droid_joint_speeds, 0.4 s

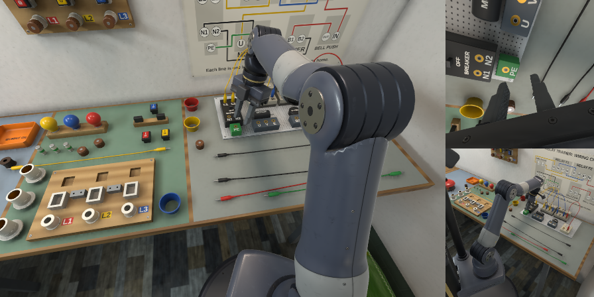R joints -28 40 57 12 91 54, 485 284 92, -22 12 -97, -45 -89 0, 34. Torso joints 327. Base. Head 20 52. Camera 12 180 545, 58 21 -79, 34 -94 0

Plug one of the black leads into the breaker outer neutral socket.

[0.21, -0.13, 0.44, 0.69, -0.09, 0.33, 0.69, 0.000, 0.000, 0.000, 0.000, 0.00, 0.00]
